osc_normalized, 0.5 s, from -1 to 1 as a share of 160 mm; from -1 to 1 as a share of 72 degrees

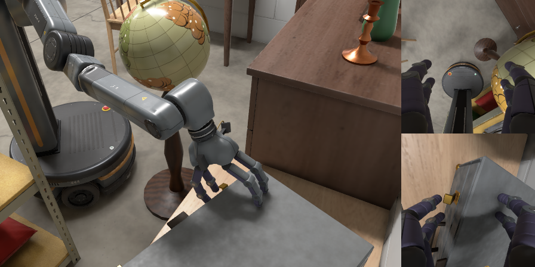R 489 -976 133, 32 -28 -91, 68 -60 42, 118, tips 22 -65 176, 22 72 174, -22 72 174, -22 -65 176. L 530 -61 279, 0 0 -100, 0 -100 0, 151, tips 22 88 176, 22 -88 176, -22 -88 176, -22 88 176. Camera 268 -1499 808, 20 73 -65, 96 -27 -1

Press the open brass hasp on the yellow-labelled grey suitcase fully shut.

[-0.011, 0.039, -0.052, 0.000, 0.000, 0.001, -0.42, 0.000, -0.007, -0.006, 0.000, -0.047, 0.007, 0.000, -0.046, 0.008, 0.000, 0.000, 0.000, 0.001, 0.003, 0.000, 0.000, 0.000, 0.001, -1.00, 0.000, 0.000, 0.000, 0.000, 0.000, 0.000, 0.000, 0.000, 0.000, 0.000, 0.000, 0.000]
